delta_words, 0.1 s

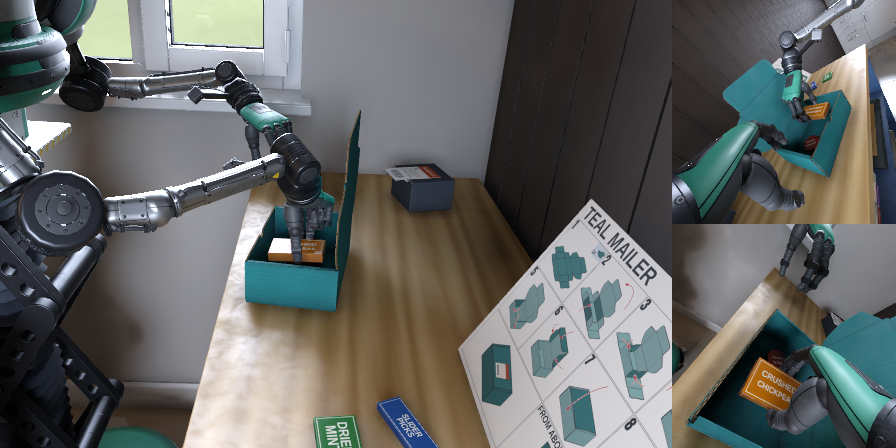R -35 501 957, 5 100 -2, 13 1 99, 53, tips 15 11 124, 23 79 125, 7 80 125, -10 43 56, -22 42 51. L -108 435 1166, 23 94 -25, -61 34 72, 71, tips 15 -4 125, 24 -89 125, 6 -89 125, -10 -40 66, -21 -40 59. Base. Camera 1419, 2 43 90, 100 -5 0

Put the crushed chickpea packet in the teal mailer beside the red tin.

R left 1 down 44 near 1 tipaway 0 close 15t501512499i499494499m500493498r500500500l501500500 L right 0 open 1t500500500i500500500m500500500r500500500l500500500 B500500500
